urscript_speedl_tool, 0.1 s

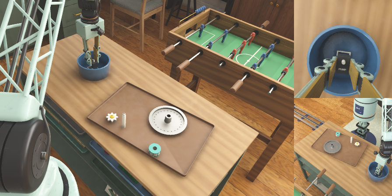R -232 857 1179, 0 100 -1, -70 -1 -71, 35. Camera 932, 6 69 72, 100 -8 0

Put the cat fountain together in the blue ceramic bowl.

speedl(in_tool([0.000, -0.002, 0.061, 0.00, 0.00, 0.00]), a=5)
rq_move(255)
